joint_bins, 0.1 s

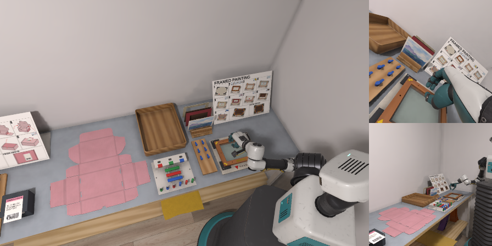R joints -31 32 134 -23 -81 74, 295 -403 122, 17 -19 -97, 61 -75 25, 11, tips 15 36 122, 23 62 124, 6 62 124, -10 40 64, -21 39 58. Torso joints 371. Base. Camera 385 362 1292, 15 -55 -82, -94 -34 6

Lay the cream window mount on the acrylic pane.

150 109 118 120 128 106 24 128 131 127 128 126 127 128 127 127 127 129 126 128 128 125 128 128 128 128
